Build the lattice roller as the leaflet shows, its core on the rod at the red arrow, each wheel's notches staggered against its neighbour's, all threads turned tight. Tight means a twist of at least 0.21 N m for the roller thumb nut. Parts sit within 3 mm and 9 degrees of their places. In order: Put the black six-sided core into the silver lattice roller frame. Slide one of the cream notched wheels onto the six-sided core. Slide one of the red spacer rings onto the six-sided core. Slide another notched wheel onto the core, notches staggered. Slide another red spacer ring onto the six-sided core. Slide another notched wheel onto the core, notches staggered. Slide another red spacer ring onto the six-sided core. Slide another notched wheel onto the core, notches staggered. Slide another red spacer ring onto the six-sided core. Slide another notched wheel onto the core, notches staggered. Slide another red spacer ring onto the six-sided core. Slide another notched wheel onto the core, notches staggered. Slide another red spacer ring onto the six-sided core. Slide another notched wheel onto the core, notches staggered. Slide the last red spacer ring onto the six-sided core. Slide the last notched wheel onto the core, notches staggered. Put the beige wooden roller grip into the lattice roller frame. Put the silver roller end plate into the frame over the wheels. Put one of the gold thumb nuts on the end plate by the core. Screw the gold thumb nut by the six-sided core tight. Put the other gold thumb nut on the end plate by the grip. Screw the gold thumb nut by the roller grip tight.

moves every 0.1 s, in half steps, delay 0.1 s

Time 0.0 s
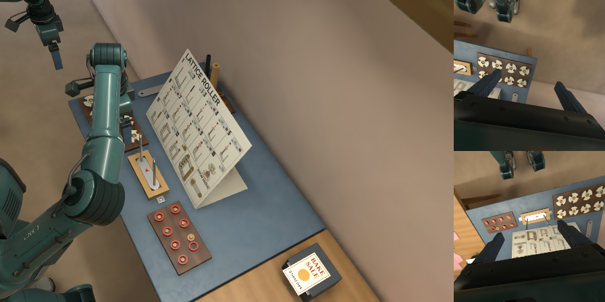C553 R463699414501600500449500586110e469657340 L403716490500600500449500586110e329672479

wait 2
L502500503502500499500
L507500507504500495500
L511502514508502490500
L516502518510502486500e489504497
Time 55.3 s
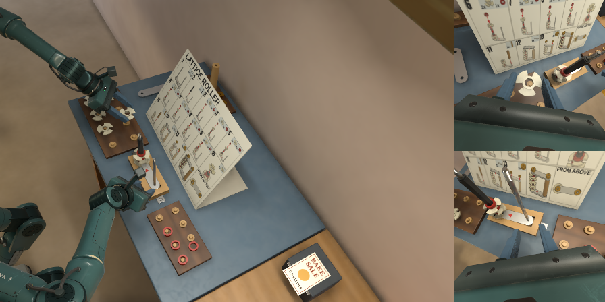C553 R481761404535570562587501451039e456696300 L462749466571570495492500400050e357691499

R562510414e464520435 L536450421498492501500
R556508423e469520451 L538450425500492500500
R548506433e473520460 L537454427500494500500
R528504461 L528480443500494500500
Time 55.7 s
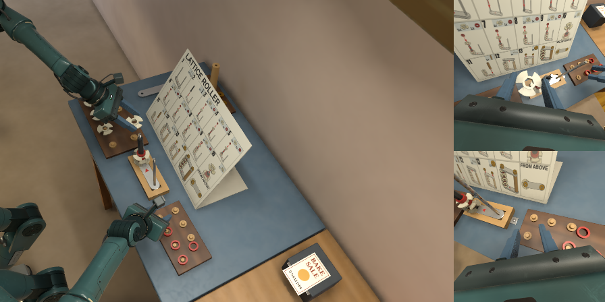C553 R495763386535570562587501451039e449700286 L471737448571570498498500400050e370685490

R509502488 L518502461
L509506480
hold
L500500500
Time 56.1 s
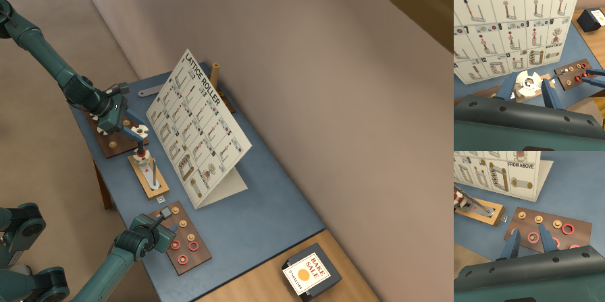C553 R499763381535570562587501451039e447702283 L475735439571570500501500400050e377683484

hold
hold
hold
R502514499 L500516500500502500500
R503530501 L500530500500506500500
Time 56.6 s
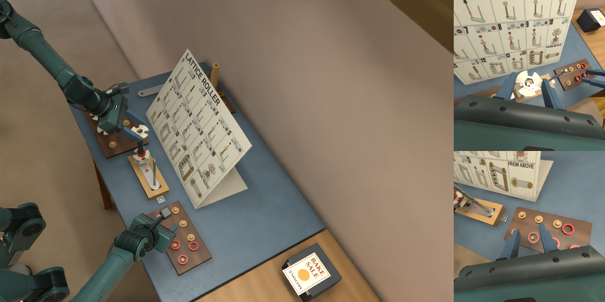C553 R499764381535570562587500451039e447702283 L475736439571570500500500400050e377683484

R503536501 L500532500
R502534499 L498526501
R501528497 L498522501
R500522500 L500524500
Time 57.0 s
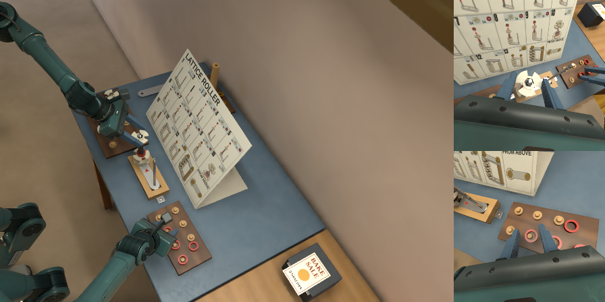C553 R499771381535570562587501451039e448704285 L475742439571570498498500400050e378687485

R500512500 L500538500500498500500e510512496
L500552500500496500500
L500558500500496500500
L500560500500496500500
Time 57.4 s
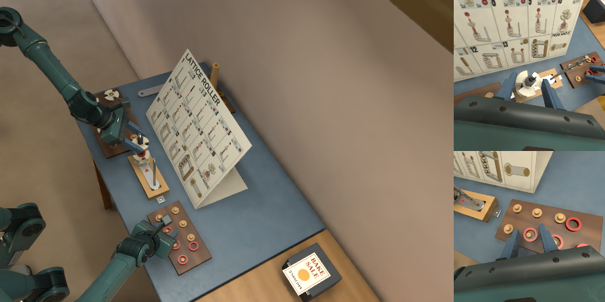C553 R499773381535570562587501451039e449704285 L475752439571570500500500400050e379691485

L500546500
L500530500
L500514500
hold
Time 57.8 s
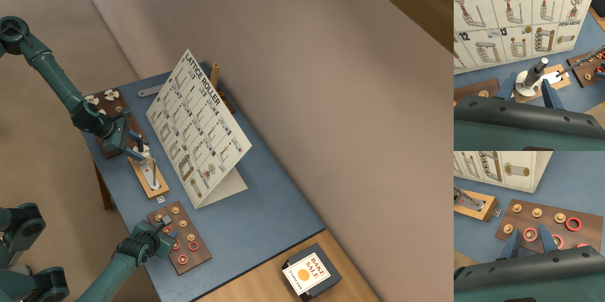C553 R499773381535570562587500451039e449704285 L475760439571570501501500400050e381697484

hold
R500500500500500500461 L500500500500500500511
hold
hold
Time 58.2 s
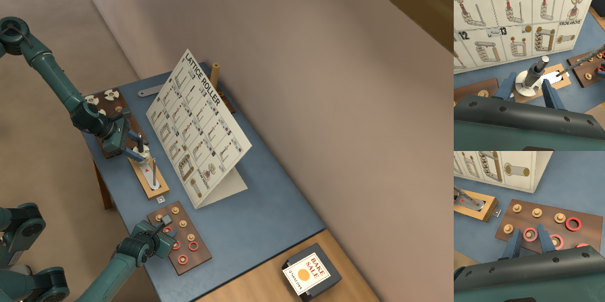C553 R499773381535570562587500451029e449704285 L475761439571570501501500400057e381698484

hold
R500488500 L487496501
R500468500 L461490501e478486518
R491448512 L440486502e464482529
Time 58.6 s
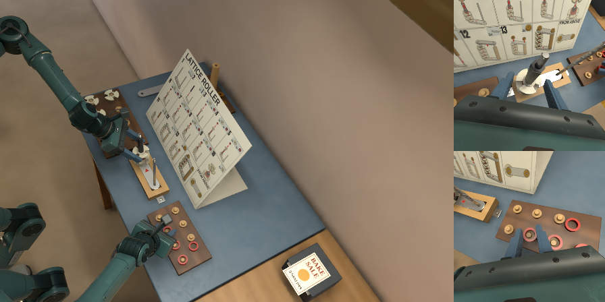C553 R499772381535570562587500451027e449704285 L474761439571570501501500400061e381698485

R477442531 L429486504500504500500e456486535
R466438547 L432492516500514500500e444488539
R457436560 L448500530500526500500
R455438564 L462508540499534503500
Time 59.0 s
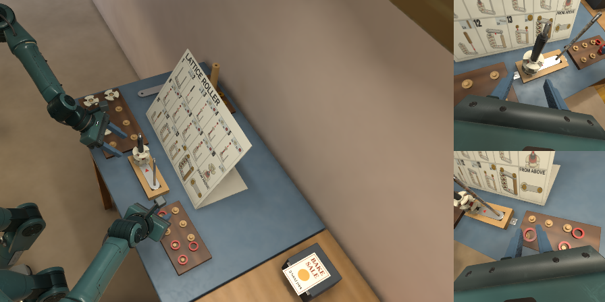C553 R493758388535570562587500451027e449701285 L458758441571570496494500400061e371694493

R453440565 L469510545499536503500
R456442562e520464544 L474510542500534500500
R462448559 L476510536500532500500e461482513
R465454557 L479508534500530500500e467488511
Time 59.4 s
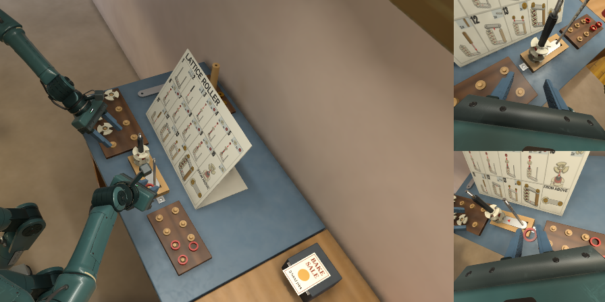C553 R483745402535570562587500451027e453695293 L451760451567570477468501405061e357691499

R471462556 L481508533500528500500e468506513
R477466557 L482506532502526499500e463542521
R479470560 L481508530502528499500e457566525
R478470575 L477510535500532500500e456572520
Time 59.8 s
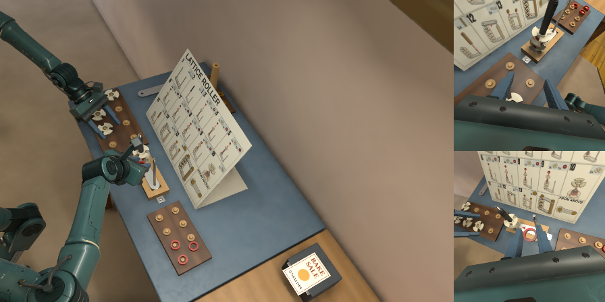C553 R477736415535570562587500451027e456688304 L447762458562570465449501414061e349694502

R482474589 L473512540500534500500
R488482595 L473510540500534500500
R492494585 L480506532500530500500
R498512560e505498565 L489504516500518500500
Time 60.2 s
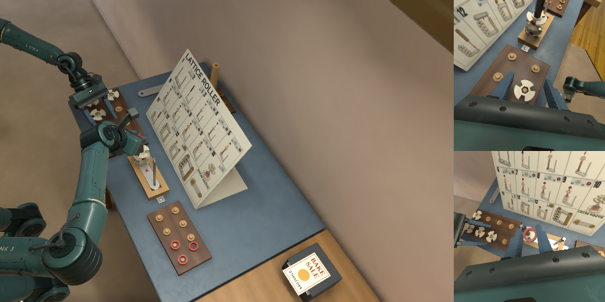C553 R473732434535571562587500451027e459684323 L441764467551571451430501429061e341707506

R501522535
R500518514 L500500500
hold
R500500500
